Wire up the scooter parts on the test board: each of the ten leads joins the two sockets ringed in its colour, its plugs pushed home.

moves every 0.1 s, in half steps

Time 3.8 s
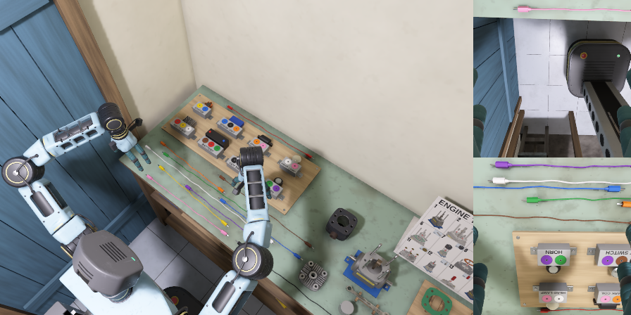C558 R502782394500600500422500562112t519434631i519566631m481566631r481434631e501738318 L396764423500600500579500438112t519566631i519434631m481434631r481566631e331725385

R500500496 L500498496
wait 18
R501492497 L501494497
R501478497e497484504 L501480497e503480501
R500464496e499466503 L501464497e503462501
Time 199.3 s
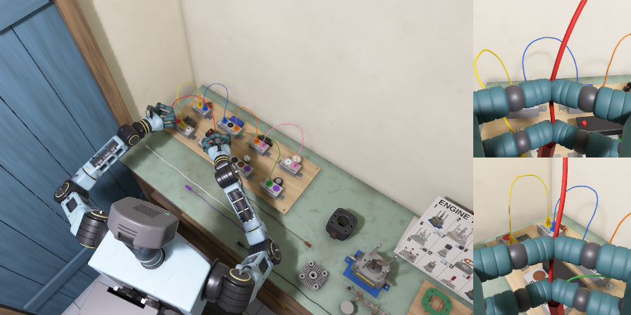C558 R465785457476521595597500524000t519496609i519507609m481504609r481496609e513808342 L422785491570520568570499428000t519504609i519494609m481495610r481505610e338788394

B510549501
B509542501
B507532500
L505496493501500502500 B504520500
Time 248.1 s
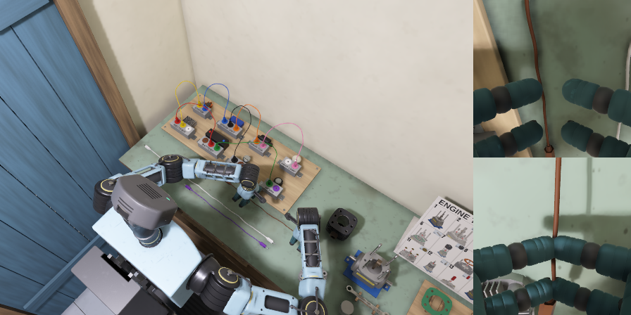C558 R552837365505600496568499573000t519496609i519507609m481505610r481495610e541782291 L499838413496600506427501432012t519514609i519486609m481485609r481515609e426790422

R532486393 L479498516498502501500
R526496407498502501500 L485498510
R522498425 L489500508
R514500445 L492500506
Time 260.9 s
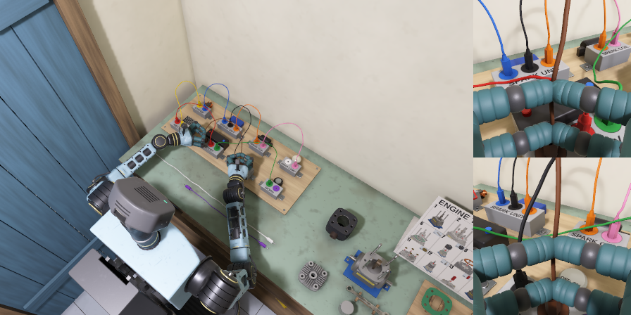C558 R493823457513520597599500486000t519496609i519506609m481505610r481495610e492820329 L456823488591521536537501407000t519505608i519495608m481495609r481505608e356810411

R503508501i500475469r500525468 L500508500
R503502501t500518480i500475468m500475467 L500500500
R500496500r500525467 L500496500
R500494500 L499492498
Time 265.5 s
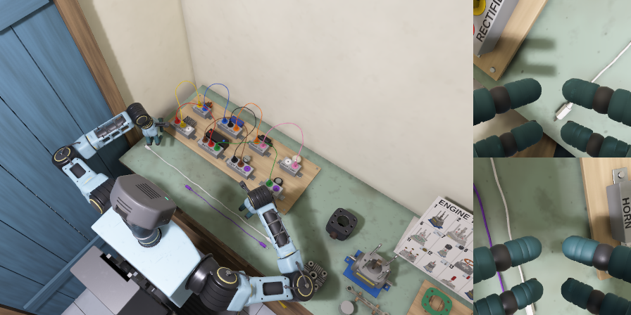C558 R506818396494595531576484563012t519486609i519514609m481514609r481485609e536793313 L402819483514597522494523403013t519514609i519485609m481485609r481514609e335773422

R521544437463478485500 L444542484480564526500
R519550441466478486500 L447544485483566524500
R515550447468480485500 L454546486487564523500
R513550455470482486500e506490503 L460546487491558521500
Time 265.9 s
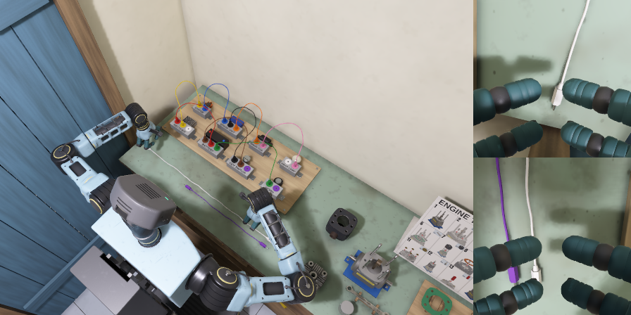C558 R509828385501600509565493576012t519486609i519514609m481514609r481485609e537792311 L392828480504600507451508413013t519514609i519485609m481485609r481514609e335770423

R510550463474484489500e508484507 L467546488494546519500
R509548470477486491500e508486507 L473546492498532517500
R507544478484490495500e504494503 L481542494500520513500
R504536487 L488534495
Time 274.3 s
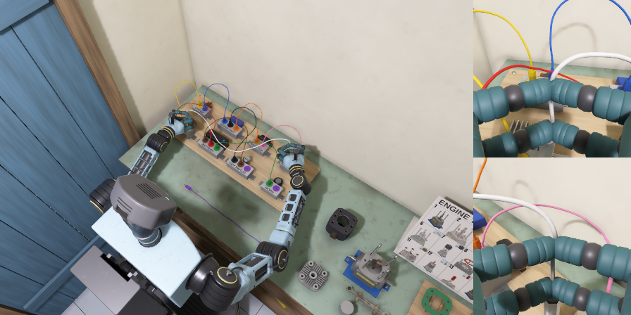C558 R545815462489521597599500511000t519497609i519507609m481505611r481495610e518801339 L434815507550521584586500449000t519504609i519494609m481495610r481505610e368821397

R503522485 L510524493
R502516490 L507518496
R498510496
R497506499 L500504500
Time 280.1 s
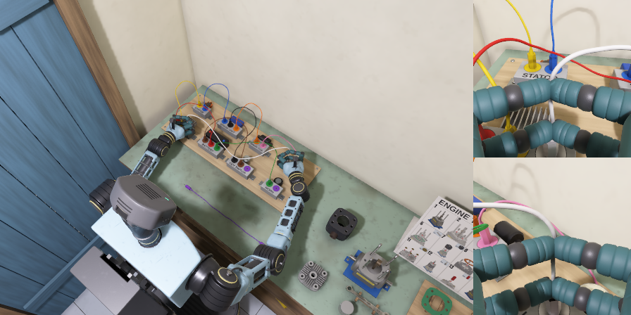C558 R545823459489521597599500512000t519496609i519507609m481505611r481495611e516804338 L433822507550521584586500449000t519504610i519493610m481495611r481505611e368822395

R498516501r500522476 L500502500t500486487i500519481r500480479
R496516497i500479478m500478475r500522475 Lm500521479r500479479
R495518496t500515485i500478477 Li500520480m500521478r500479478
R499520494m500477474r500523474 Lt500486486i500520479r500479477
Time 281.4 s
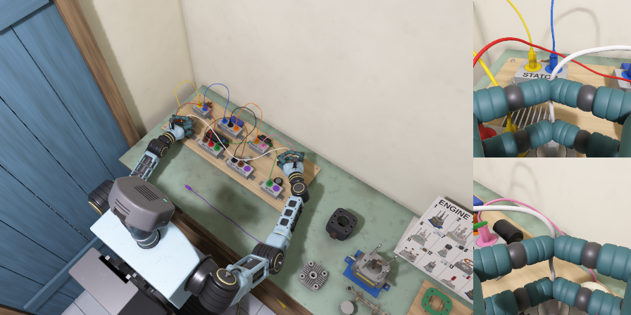C558 R545823459489520597599499512000t519496610i519507610m481506610r481495610e515804339 L433822506550520584586500449000t519504610i519493610m481495611r481505611e368822395

Rt500504497i500494496 Lt500483482i500523473m500524471r500476470
Rm500492495r500507495 Lm500524470r500475469
Ri500493495r500508495 Li500524472
Rt500505496m500491494r500508494 Lt500482481i500524471m500525469r500475468
R497520499i500492494m500490493r500509493 Lm500525468
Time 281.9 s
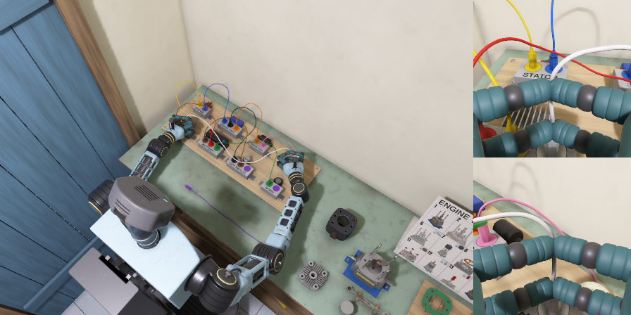C558 R545823459489520597599499512000t519496610i519507610m481506610r481495610e515804339 L433822506550520584586500449000t519504610i519493610m481495610r481505611e368822395

R498508501t500506496i500491494 L501500502t500482480i500524470m500525467r500474467
R498500501i500491493m500489492r500510492e508500494 Li500525469r500474466
R498494501t500506496r500510493 L501498502t500482479i500525468m500526466r500474465
R497492499t500504497i500494496m500492495r500507495
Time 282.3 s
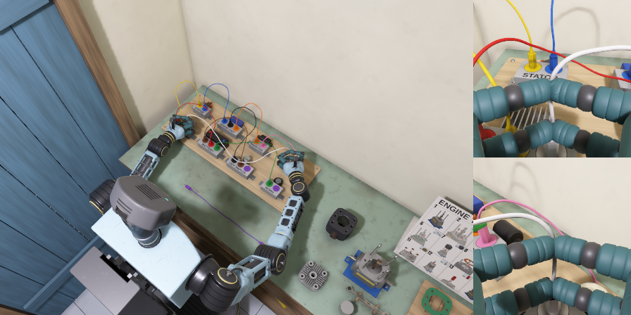C558 R545823459489521597599500512000t519496609i519507610m481506610r481495610e517804338 L433822507550521584586500449000t519504610i519494610m481495610r481505611e368822395

Rt500503498m500493496r500506496
hold
Rt500504497m500492495r500507495
Ri500493495m500491494r500508494
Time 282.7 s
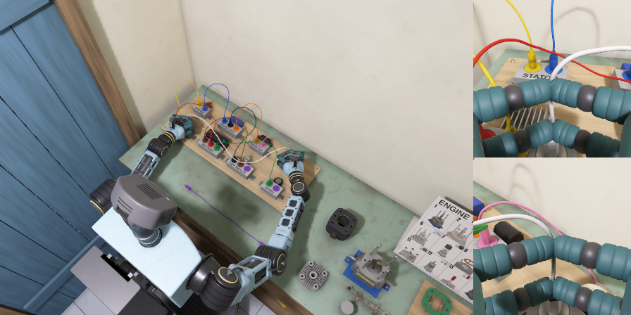C558 R545823459489521597599500512000t519496610i519507610m481506611r481495610e517804337 L433822507550521584586500449000t519504609i519494609m481495610r481505611e368822395

Rt500505496i500492494
Rm500490493r500509493
Rt500506495i500491493m500489492
Rr500510492
Ri500490492m500488491r500511491
Rt500507495
Ri500489492m500487490r500512491
Rt500507494i500489491m500487489r500513490
Rt500508494i500488491m500486489r500513489
Ri500487490m500485488
Rt500508494r500514488
Rt500508493i500486489m500484487r500515487
Rt500509493i500486488m500484486
Rr500515486
Rt500509492i500485487m500483485r500516485
Rt500510492
Rt500510491i500484486m500482484r500517484
Ri500484485m500482483
Ri500483485m500481483r500518483
Rt500511491i500483485m500481482
Rt500511490i500483484m500480481r500519482
Ri500482483r500519481
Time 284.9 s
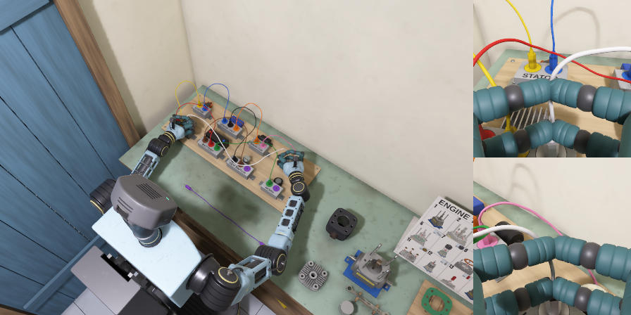C558 R545823459488521597599500512000t519497608i519506609m481505610r481495610e517804337 L433822507550521584586500449000t519504609i519494609m481495610r481505611e368822395

Rt500512490m500480480
Rt500512489i500481482m500479479r500520480
Ri500481481r500520479
Rm500479478
Rt500513488i500480480m500478477r500521478
Ri500480479r500521477
Rm500478476
Rt500513487i500479478m500477475r500522476
Rm500477474r500522475
Rt500514487i500479477
Rt500514486i500478476m500476473r500523474
Rm500476472r500523473
Ri500478475
Rt500515485i500477474m500476471r500523472
Rm500475470r500524471
Ri500477473
Rt500515484i500477472m500475469r500524470
Rt500516484m500475468r500524469
Ri500476471r500525468
Rt500516484m500474467
Rt500516483i500476470m500474466r500525467
Ri500476469r500525466
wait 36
R497500499
R497502499 L497500499
R497504499 L498502501
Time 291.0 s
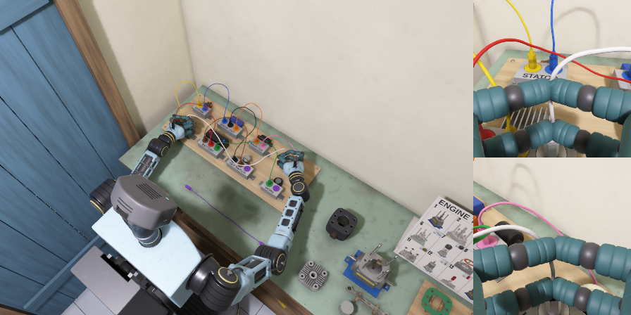C558 R545823459489520597599500512000t519497607i519506609m481505610r481495610e517804337 L433822507550521584586500449000t519504609i519494609m481495610r481505611e368822395

L499504503
L496506502
L495508498
L496508497
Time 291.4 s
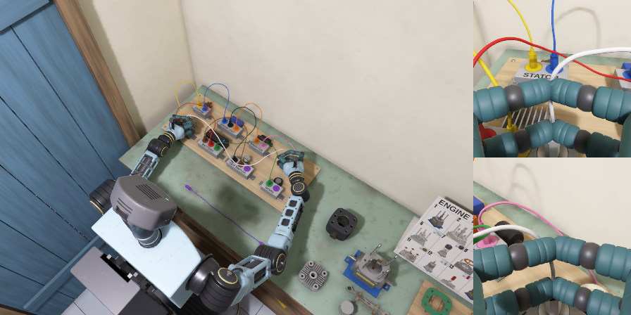C558 R545823459489520597599500512000t519497607i519506609m481505610r481495610e517804337 L433823507550520584586500449000t519504609i519494609m481495610r481505611e368822395

L500510496
L503512501
L500514504
L497514504
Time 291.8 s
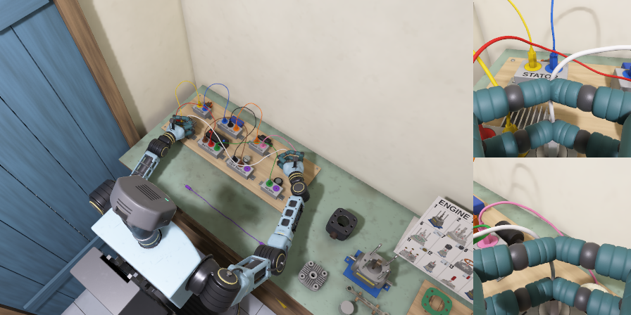C558 R545823459488520597599500512000t519497607i519506609m481505610r481495610e517804338 L433823507550520584586500449000t519504609i519494609m481495610r481505611e368822395

R498502501 L494516501
L495518498
L499520498
L501522502
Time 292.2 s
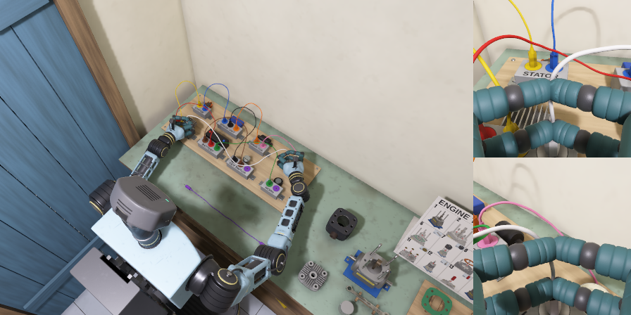C558 R545823459488520597599500512000t519497607i519506609m481505610r481495610e516804338 L433823507550520584586500449000t519504609i519494609m481495610r481505611e368822395

L500524504
hold
L496526502t500482480i500525469r500474466
Lt500483482i500523472m500524470r500475469
Lt500483483i500523474m500524472r500476471
Li500523473m500524471
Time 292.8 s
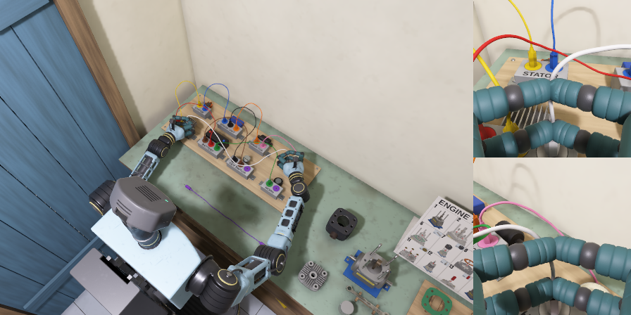C558 R545823459488520597599500512000t519497607i519506609m481505610r481495610e516803338 L433823507550520584586500449000t519504610i519494609m481495610r481505611e368822395

Lt500483482m500524470r500475470
Lt500483483m500524472r500476471
Lt500483482m500524471r500475470
Lm500524470
Lt500484484i500522476m500523474r500477473
Lt500485485i500521478m500522476r500478475
L497522504t500485486i500520479m500521477r500478476
R499500503 L499512503t500487488i500519482m500520480r500480480
L501502502t500488490i500516485m500517484r500482483
R499498503 L500496500t500490492i500514488m500515487r500485486
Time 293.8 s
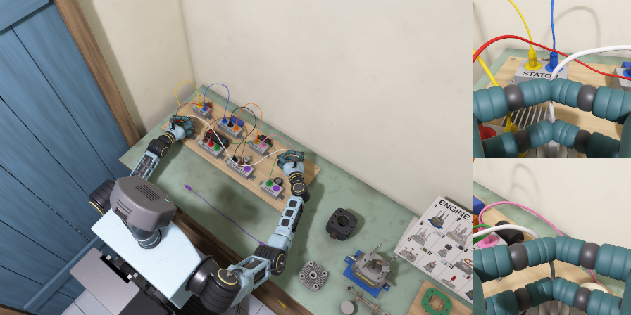C558 R545823459488520597599500512000t519497607i519506609m481505610r481495610e517804338 L433823507550521584586500449000t519504610i519493610m481495610r481505611e368822395

L500492500m500516486r500484485
Lt500489491i500515487
Li500516486m500517484r500483484
Lt500489490
Lt500488490i500517485r500482483
Lt500488489i500517484m500518482
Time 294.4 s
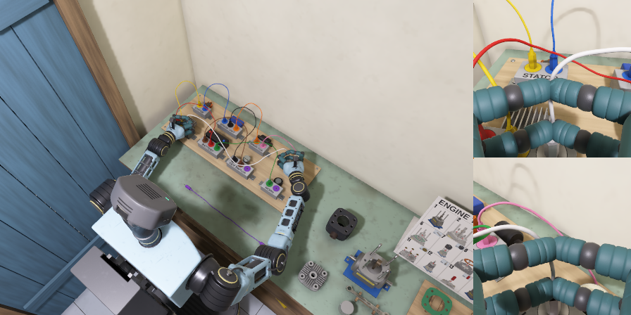C558 R545823459489521597599500512000t519497607i519506609m481505610r481495610e517804337 L433822507550521584586500449000t519504610i519493610m481495610r481505611e368822395

Lr500481482
Li500518483m500519481r500481481
Lt500487488r500480480
Li500519482m500520480
Lt500486487i500519481r500480479
Lm500521479
Li500520480m500521478r500479478
Lt500486486i500520479r500478477
Lt500485486i500521479m500522477
Lt500485485i500521478m500522476r500478475
hold
Li500522477m500523475
Lt500484484i500522476m500523474r500477473
hold
Lt500484483i500523475m500523473r500476472
Li500523474m500524472
Lt500483483r500476471
Lt500483482i500523473m500524471r500475470
Li500524472m500524470r500475469
Lt500483481m500525469
Lt500482481i500524471r500475468
Li500524470m500525468r500475467
Lt500482480m500525467
Li500525469r500474466
Lt500481479i500525468m500526466r500474465
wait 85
Ri500476470r500525467 Lt500482479
Rt500512488i500480477m500479474r500520475 Lt500486485i500521477m500521475r500478474
Rt500500496i500493491m500492489r500507490 Lt500498494i500508491m500507490r500492489
Rt500490501i500506499m500507498r500493498 Lt500509499i500494499m500493498r500507498
Rt500489502i500508501m500509499r500490500 Lt500510500i500492500m500490499r500509499
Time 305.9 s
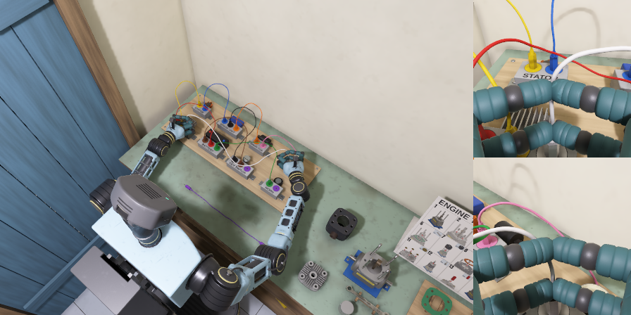C558 R545823459489521597599500512000t519495607i519506608m481506609r481495609e517804337 L433822507550521584586500449000t519505609i519494609m481495609r481506610e368822395

Ri500508502m500510500r500489501 Lt500510501i500490501m500489500r500510500
Rm500507501r500494501 Lt500505501i500494501m500494501r500506500
Rm500502500 Lt500501500i500498500r500502500
R500496496 L498496496e493496504
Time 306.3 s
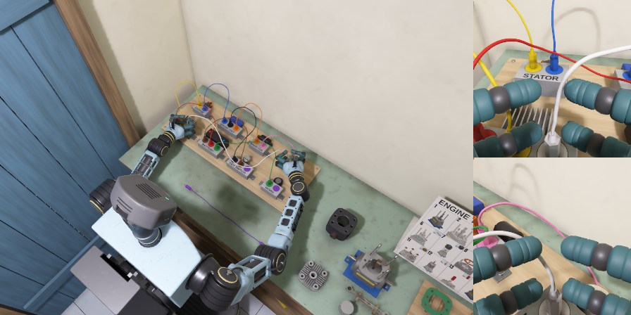C558 R545823459489521597599500512012t519486609i519514609m481515609r481485609e517804337 L433822507550521584586500449014t519515609i519485609m481485609r481515609e368822395

R501484479m500499500 L491484482
R500466457499500498500 L483466464501502502500
R495452439490494494500 L480452445499510512500
R487444428480488488500 L485446433495522525500
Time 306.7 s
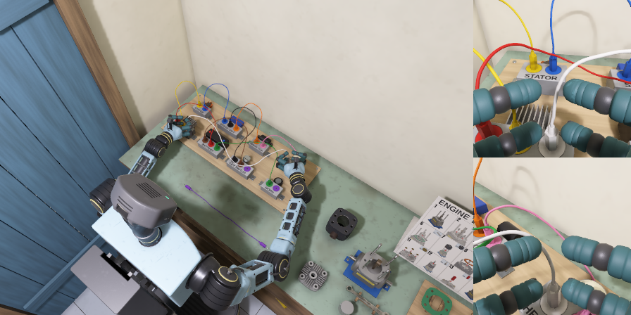C558 R545819454489522597599499512012t519486609i519514609m481515609r481485609e520805330 L431818503551522583585502447013t519515609i519485609m481485609r481515609e363821392

R474448421468482483500 L495448426494534539500
R465454417462478479500 L506456420491544548500
R459464413458476477500 L514466414491548552500
R456472408456476476500 L517472408490550555500
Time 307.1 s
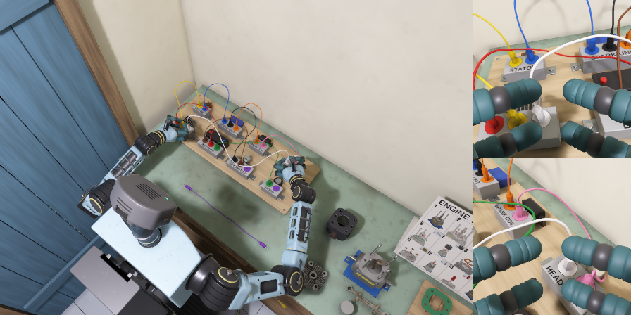C558 R540812442483539590597492522012t519486609i519514609m481515609r481485609e530800318 L431811491559536572572516433013t519515609i519485609m481485609r481515609e346810398

R452482403455476474500 L520480404490550555500
R448488401455476474500 L522488400490550555500
R444496398453476475500 L522496400489550556500
R443502399454476477500 L524504399489550557500e486408582
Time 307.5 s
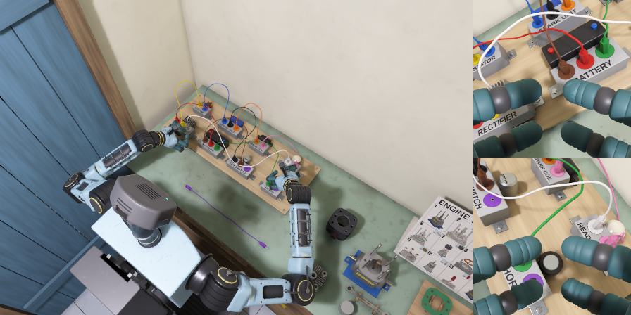C558 R531809424480566572591485539012t519486609i519514609m481515609r481485609e536793310 L435809473561562550538532413013t519515609i519485609m481485609r481515609e338796409

R442510397454476477500 L523512398489550557500e497404585
R441516396454476477500 L520518397490550555500e516414582
R441524396453474475500 L517526399489550556500e536448574
R441530396453474475500 L513532400489548556500e564496561
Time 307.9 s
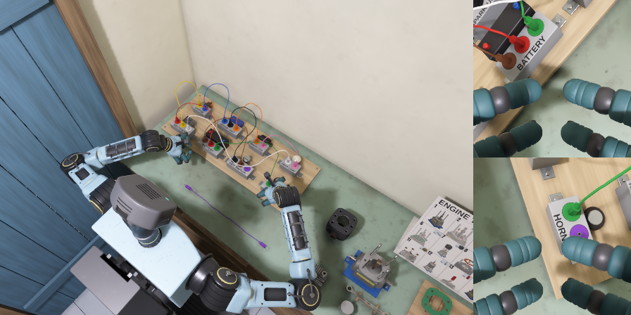C558 R521813406483585550582485555012t519486609i519514609m481515609r481485609e539788306 L439812455549582530501533406013t519515609i519485609m481485609r481515609e339783422

R443538396453474475500 L512538403489550557500e585536550
R444546398453476475500 L514544402490550555500
R446554402453476475500 L514554407490550555500
R452562408454476477500 L513560412490550555500e605548528
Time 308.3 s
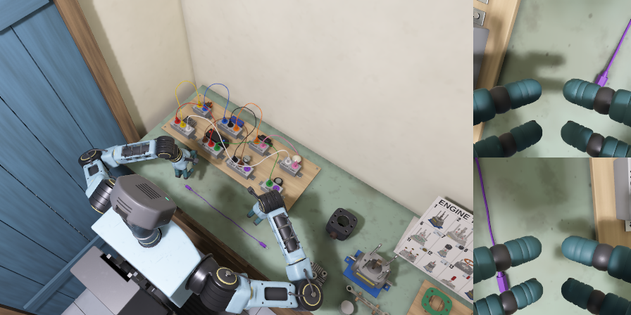C558 R512820388492597524572489569012t519486609i519514609m481515609r481485609e540787305 L441820438526596514466522409013t519515609i519485609m481485609r481515609e354790429

R459564422458478479500 L509564423491546552500e594526528
R468564435463480481500 L504562439492540545500e576506528
R478558453469484484500 L500556457494530535500e555494523
R482552466478490489500 L499550471495522525500e536492517
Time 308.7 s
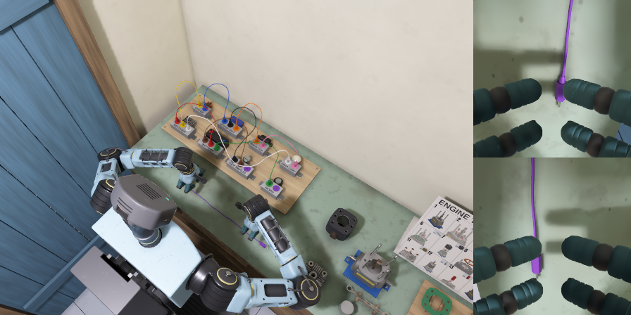C558 R507830377501600504563496578012t519486609i519514609m481515609r481485609e539789308 L442830428503600506442507419013t519515609i519485609m481485609r481515609e367793434

R490542481487494493500 L497540481e521492509
R494532489 L499532489498506505500
R497518495
R498508496 L499508498
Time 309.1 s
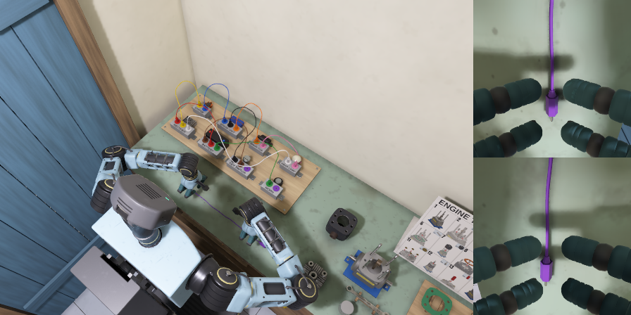C558 R505838373505600496560500580012t519486609i519514609m481515609r481485609e537791308 L442837425495600505436500423013t519515609i519485609m481485609r481515609e370792435

L499502498500500500500
hold
hold
R498512496500502500500 L503512496
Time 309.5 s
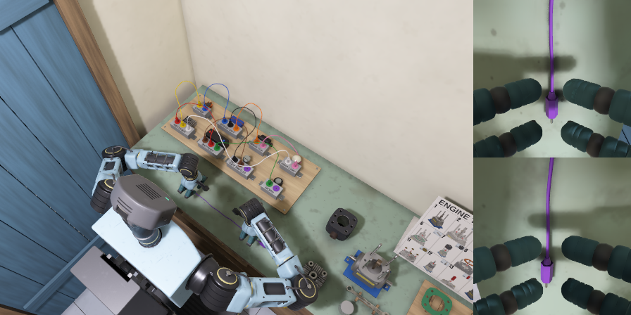C558 R505838373505600496560500580012t519486609i519514609m481515609r481485609e537791308 L442838425494600505436500423013t519515609i519485609m481485609r481515609e370792435

R497528495500504500500 L505528493
R498552492500508500500 L507552492
R498564492500510500500e493512490 L507564492
R498556492 L505556493
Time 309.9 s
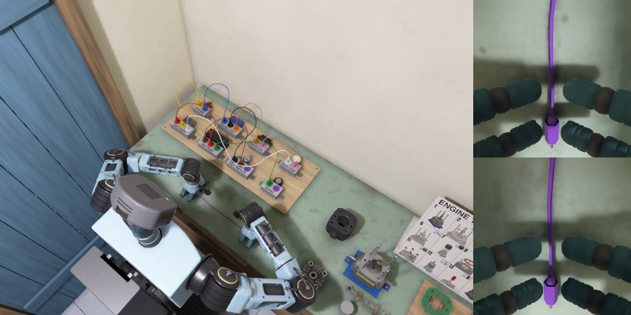C558 R505845372505600496563500578012t519486609i519514609m481515609r481485609e536793307 L443845424494600504436500423013t519515609i519485609m481485609r481515609e371795433

R498536496 L502536495
R499518498 L501518497
R499508498 L499510498
R499504498
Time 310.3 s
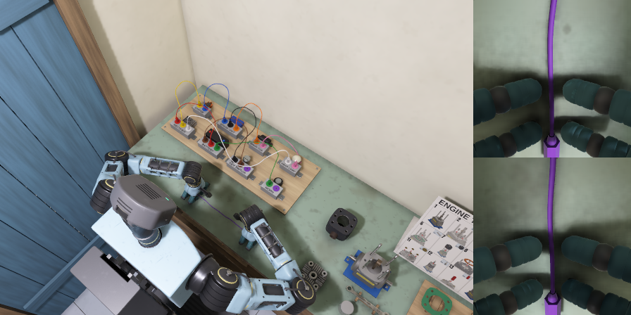C558 R505850372505600496564500577012t519486609i519514609m481515609r481485609e536794306 L443850424494600504436500423013t519514609i519485609m481485609r481515609e371796432

hold
hold
Rt500505500i500495500m500495500r500505500 Lt500496501i500504501m500505500r500495500
hold
Rm500495500r500505500 Lt500496501i500504501m500505500r500495500
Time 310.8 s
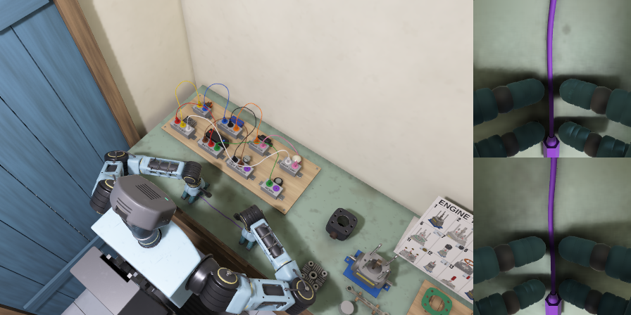C558 R505850372505600496564500577005t519490608i519511608m481512609r481488609e536794306 L443850423495600504436500423007t519511609i519488609m481488609r481512609e371796432

Rt500504501i500496501m500495500r500505500 Lt500495500i500505500m500505500r500495500
Rt500504501i500496501m500495500r500505500 Lt500495500i500505500m500505500r500495500
Rt500504501i500496501m500495500r500505500 Lt500495500i500505500m500505500r500495500
Rt500504501i500496501m500495500r500505500 Lt500496501i500504501m500505500r500495500
